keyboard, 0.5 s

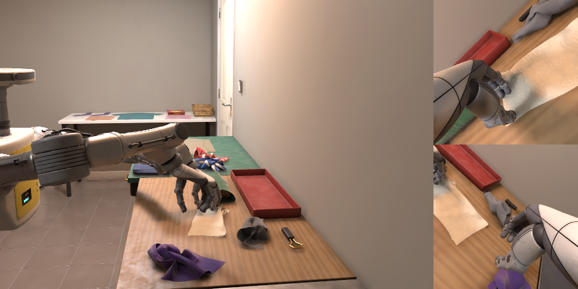R -71 438 1140, 0 100 0, 96 0 29, 37, tips 14 24 134, 25 77 136, 7 77 135, -12 78 131. L -39 555 1452, 0 100 0, -100 0 8, 34, tips 14 -25 134, 25 -75 135, 6 -76 135, -12 -77 131. Base. Camera 571, 0 21 98, 100 -1 0

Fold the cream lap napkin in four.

L> f2 x8 thumb 1 -4 0 index 0 5 -1 middle 0 6 0 ring 0 5 0
